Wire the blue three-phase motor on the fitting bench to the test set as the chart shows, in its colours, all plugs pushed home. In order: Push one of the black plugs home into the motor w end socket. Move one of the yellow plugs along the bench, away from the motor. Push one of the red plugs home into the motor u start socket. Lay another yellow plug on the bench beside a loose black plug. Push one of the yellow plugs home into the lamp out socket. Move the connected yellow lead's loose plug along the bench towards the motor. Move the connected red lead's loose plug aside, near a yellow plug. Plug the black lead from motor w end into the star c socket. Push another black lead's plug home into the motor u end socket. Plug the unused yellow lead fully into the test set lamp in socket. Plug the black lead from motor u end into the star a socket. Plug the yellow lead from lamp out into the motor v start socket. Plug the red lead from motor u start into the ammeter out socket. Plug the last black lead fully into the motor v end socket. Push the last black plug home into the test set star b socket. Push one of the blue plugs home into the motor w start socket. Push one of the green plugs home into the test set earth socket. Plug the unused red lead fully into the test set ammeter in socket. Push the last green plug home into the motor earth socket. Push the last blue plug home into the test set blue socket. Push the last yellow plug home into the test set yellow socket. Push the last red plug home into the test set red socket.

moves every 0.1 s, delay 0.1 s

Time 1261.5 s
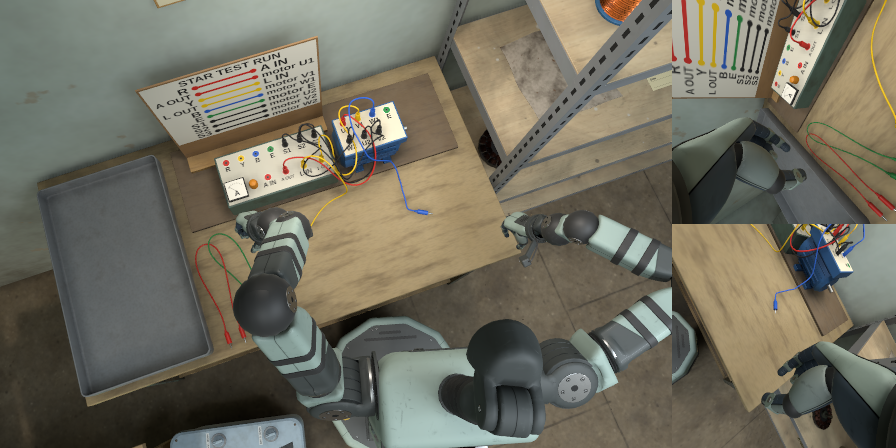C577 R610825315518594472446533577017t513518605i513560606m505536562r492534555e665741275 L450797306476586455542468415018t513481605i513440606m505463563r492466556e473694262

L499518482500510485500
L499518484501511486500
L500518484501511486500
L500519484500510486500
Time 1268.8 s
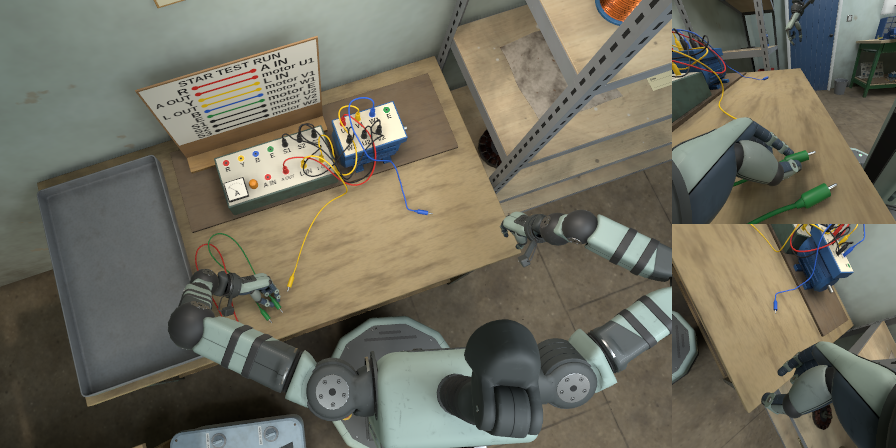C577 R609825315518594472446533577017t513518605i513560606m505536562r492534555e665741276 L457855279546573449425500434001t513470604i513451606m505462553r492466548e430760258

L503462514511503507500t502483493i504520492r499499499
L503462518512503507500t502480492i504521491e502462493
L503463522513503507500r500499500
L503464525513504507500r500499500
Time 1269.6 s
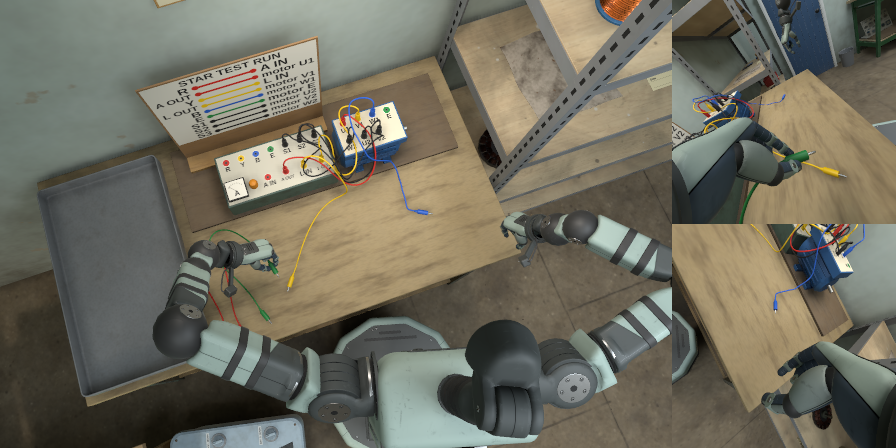C577 R610825315518594472446533577017t513518605i513560606m505536562r492534555e665741276 L458826300524594477418508443001t513470604i513451606m506462553r491464547e433729254

L501475533513504506500t501490497
L501477534513503507500
L501479534513503507500
L500480536513503507500
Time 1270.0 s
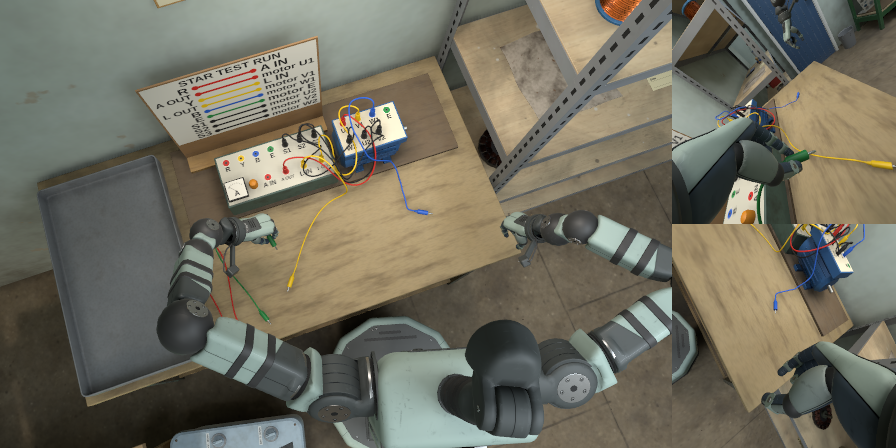C577 R610825315518594472446533577017t513518605i513560606m505536562r492534555e665741276 L458815316514599495414510449002t514471605i513451606m506462553r491464547e437723256

L500483537513503507500
L500486537513503507500
L499488537513504507500i502510497
L499490538513504507500
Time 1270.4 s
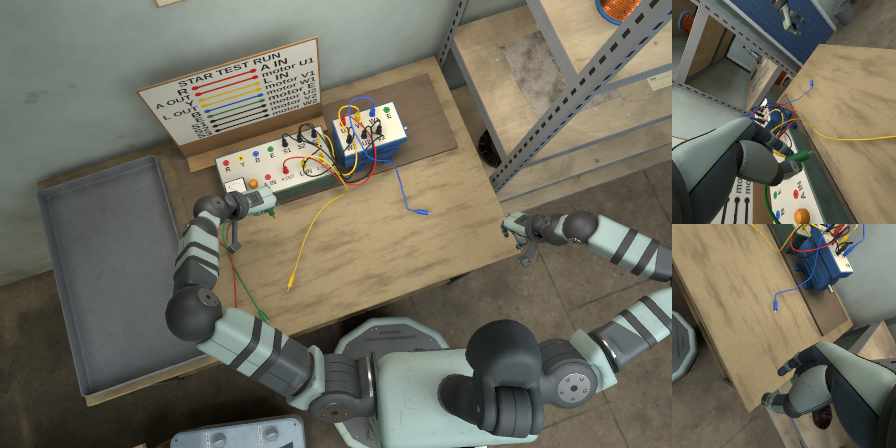C577 R610825315518594472446533577017t513518605i513560606m505536562r492534555e665741276 L458809333503599514411509456002t514471605i513451606m506462553r491464547e441721261

L499493539513503507500t501488496i502512496
L498495540514503507500t501486496i502514495e505513519
L498499539514503507500t501484495i502516494
L497502538513503507500t501482493i503518492
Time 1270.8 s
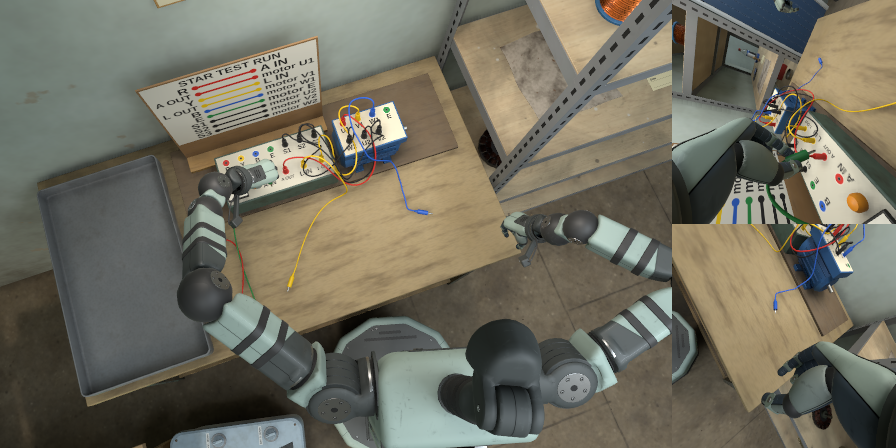C577 R610825315518594472446533577017t513518605i513560606m505536562r492534555e665741275 L456806352494594533408508462002t514471605i513451606m506462553r491464547e444724269

L498506539513503507500t502480492i504520491
L499510538514503507500i504521491
L499516536514503507500
L498521532513503507500
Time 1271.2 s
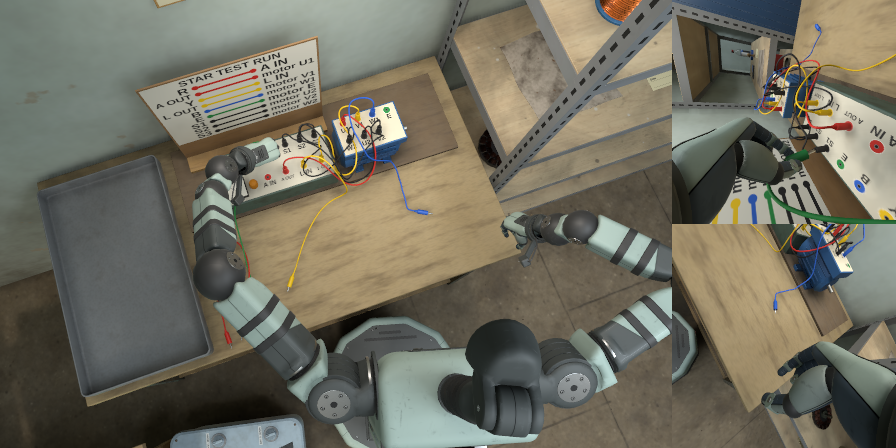C577 R610825315518594472446533577017t513518605i513560606m505536562r492534555e665741275 L455810370487585552405504468001t514470605i513451606m506462553r491464547e448733279

L498527524513503506500
L499530515512503506500
L500527506508502504500
L501520501505501502500t500483493i503517493
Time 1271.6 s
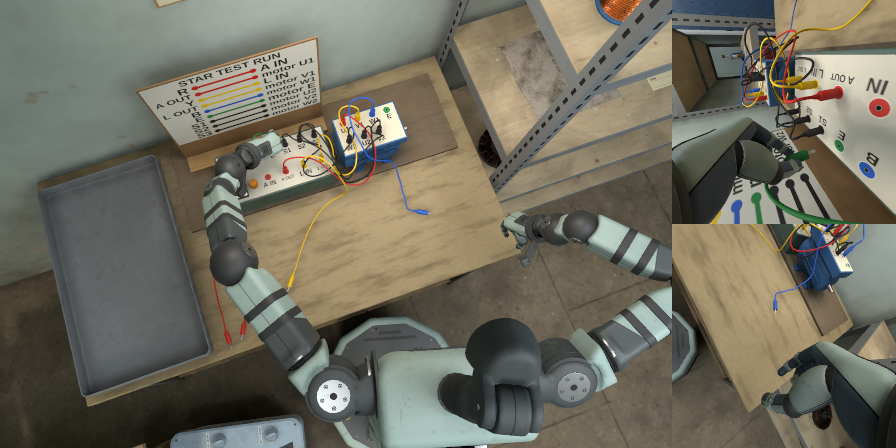C577 R610825315518594472446533577017t513518605i513560606m505536562r492534555e665741275 L454822380482573566404501473001t514470605i513451606m506462553r491464547e451748286

L500511499t500489496i502512496
L500504498t500490497i502511497
hold
Li502511496
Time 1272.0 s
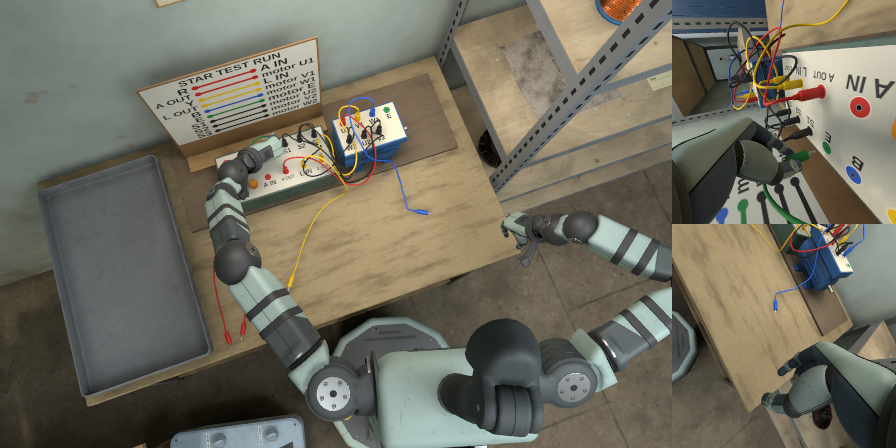C577 R610825315518594472446533577017t513518605i513560606m505536562r492534555e665741275 L454826381482571568404500474002t514471605i513450606m506462553r491464547e452754287

hold
hold
hold
hold
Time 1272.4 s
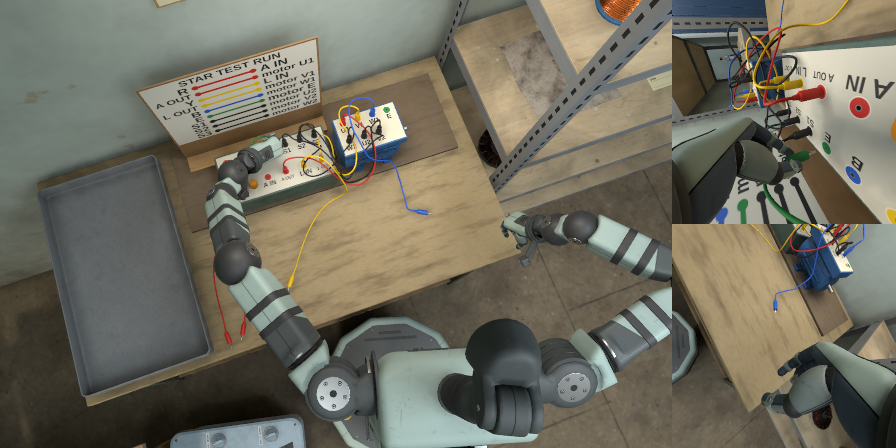C577 R610825315518594472446533577017t513518605i513560606m505536562r492534555e665741275 L454826381482571568404500474002t514471605i513451606m506462553r491464547e451754287

L500502497
L499505496
L499506496
L499505497
L500505498
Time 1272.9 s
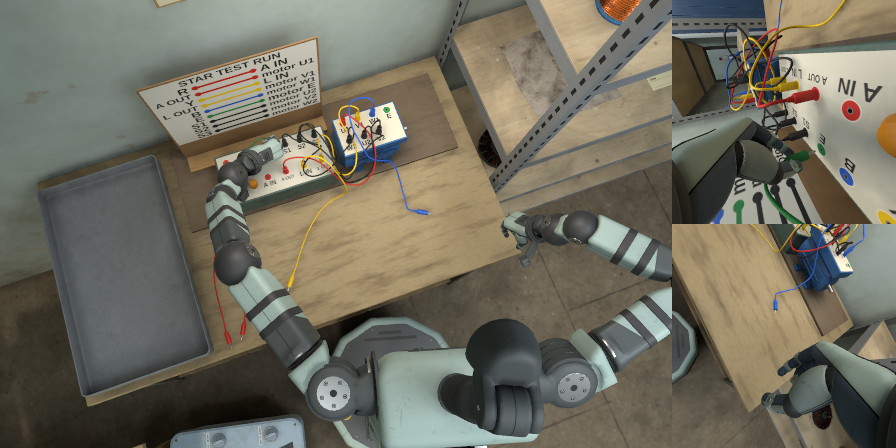C577 R610825315518594472446533577017t513518605i513560606m505536562r492534555e665741275 L453828380482571568404500474002t514471605i513451606m506462553r491464547e451755287

L501503498
L501502498
L500502498
hold
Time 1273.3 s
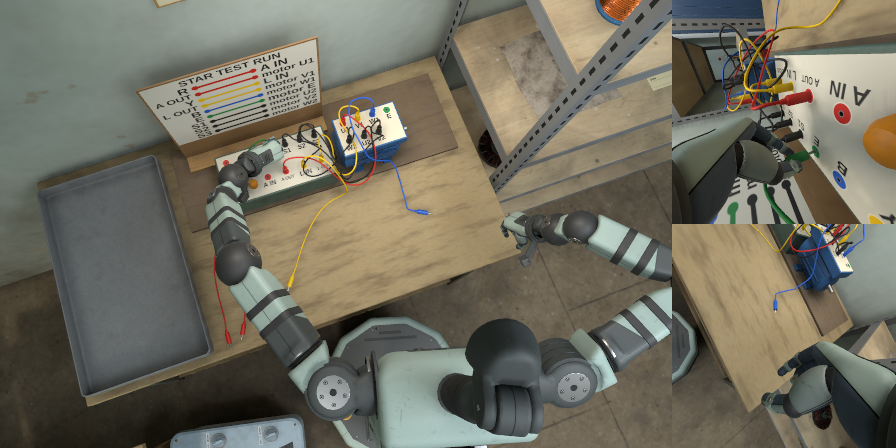C577 R610825315518594472446533577017t513518605i513560606m505536562r492534555e665741275 L453830380482571568404500474002t514471605i513451606m506462553r491464547e451756287

hold
L501499499
hold
hold
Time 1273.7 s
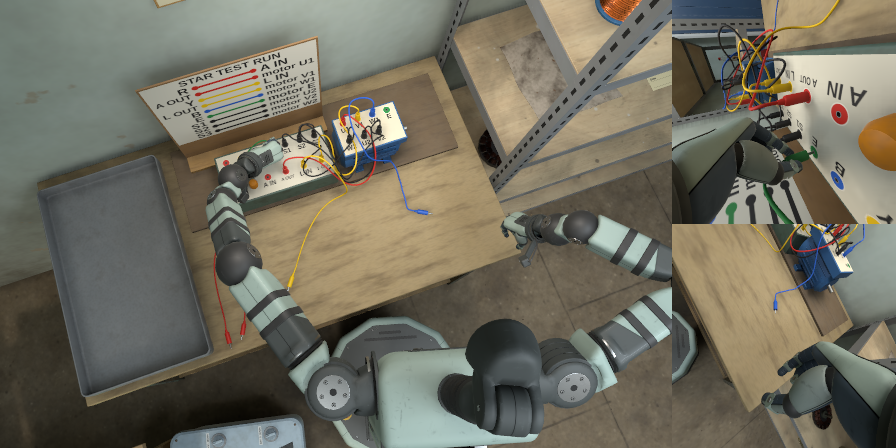C577 R610825315518594472446533577017t513518605i513560606m505536562r492534555e665741275 L453830380482571568404500474002t514471605i513451606m506462553r491464547e452757287

hold
L500500499
L500501499
L500502499
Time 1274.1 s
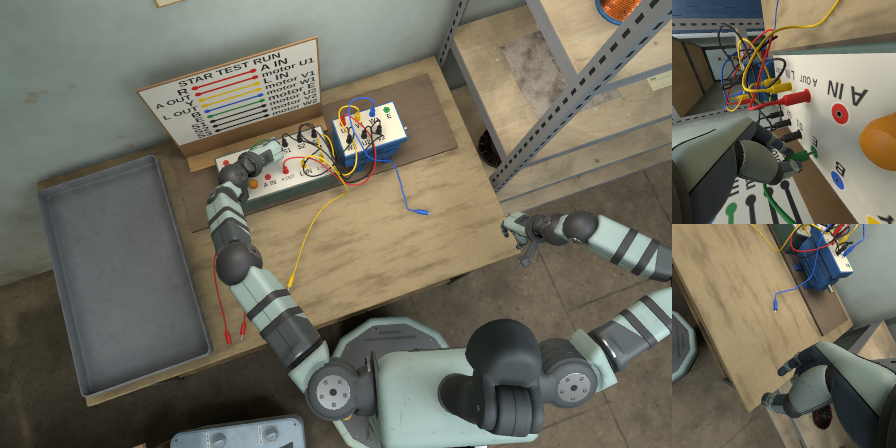C577 R610825315518594472446533577017t513518605i513560606m505536562r492534555e665741275 L453830380482571568404500474002t514471605i513451606m506462553r491464547e452757287

L499502500t501488496
L500502499t501486495i502513495
L502502498t502484494i503515494
L502501496t502483493i503518493
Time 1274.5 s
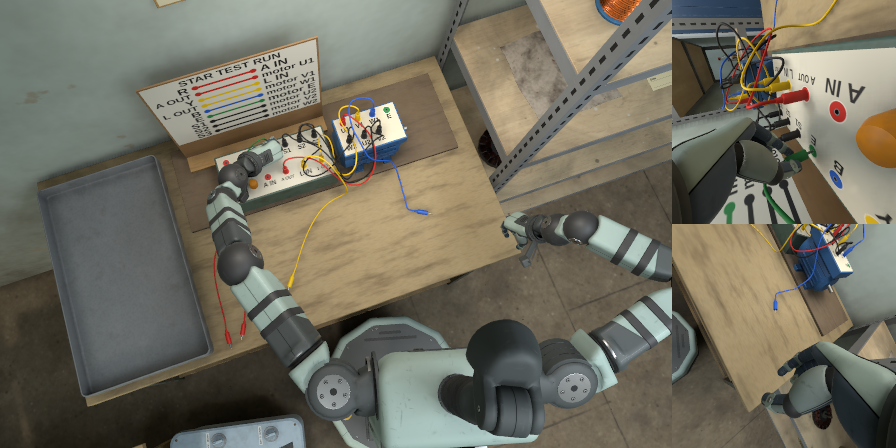C577 R610825315518594472446533577017t513518605i513560606m505536562r492534555e665741275 L453831380482571568404500474002t513470605i513450606m506462553r491464547e452758288

L500502495t503481492i503520492
L498502496t503480492i503522491
L497502497
L497502499
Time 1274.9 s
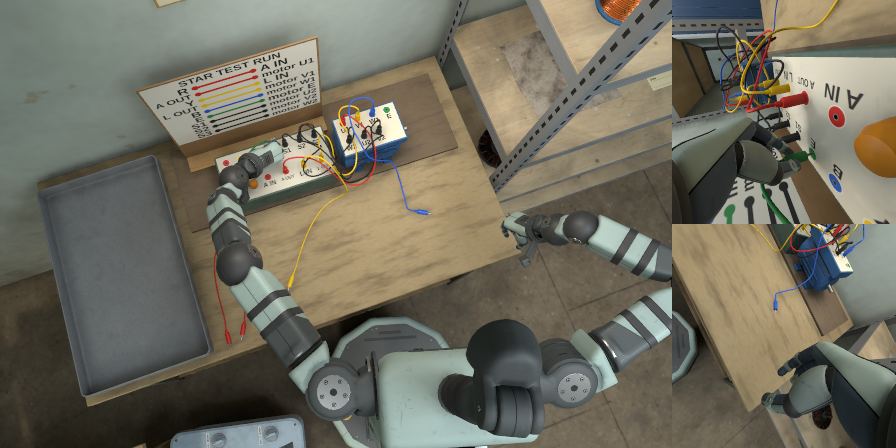C577 R610825315518594472446533577017t513518605i513560606m505536562r492534555e665741275 L453831379482571568404501474001t513469604i513450606m506462553r491464547e451758287

L497502500
L499503500
L500503500
L501502499
